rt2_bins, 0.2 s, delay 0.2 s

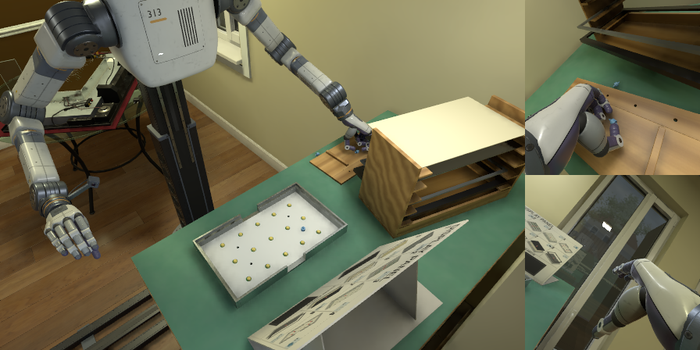R 418 -420 172, 82 7 -57, 57 5 82, 96, tips 15 -12 123, 21 106 124, 4 106 125, -13 107 122, -28 104 102. L 456 444 16, 20 -21 -96, -67 -74 3, 10, tips 17 -29 106, 18 -65 108, 6 -44 74, -10 -41 66, -22 -39 59. Base. Camera 993 -364 763, -60 43 -68, 62 79 -5

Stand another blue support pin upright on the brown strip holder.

0 128 128 128 128 128 128 0 128 128 128 128 128 128 128 128 128 128 128 128 128 128 128 128 127 128 119 123 95 230 128 128 128 128 128 128 128 128 128 128 128 128 128 128 128 128 128 128
